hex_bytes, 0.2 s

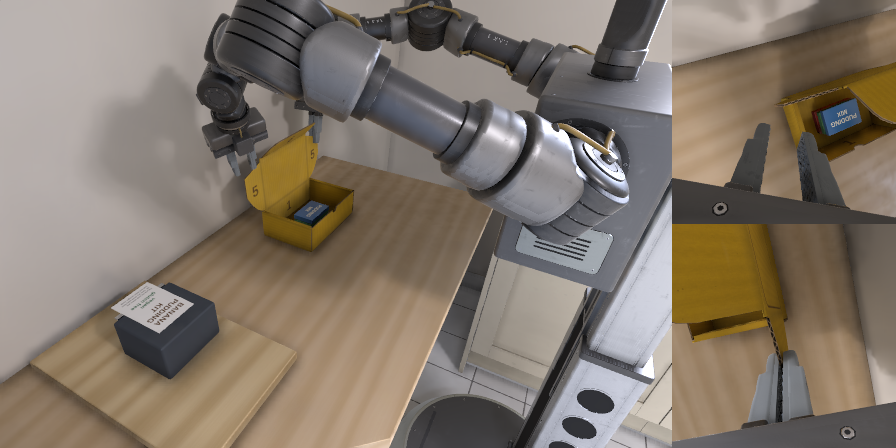R -48 437 1088, -6 97 -23, -87 6 48, 2. L -183 385 798, 1 92 40, 85 -22 49, 26. Base. Camera 1517, 1 55 83, 100 -3 0

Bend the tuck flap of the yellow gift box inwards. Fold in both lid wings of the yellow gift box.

800800800800800800FFF8327C884C80173AB0AC32800800800
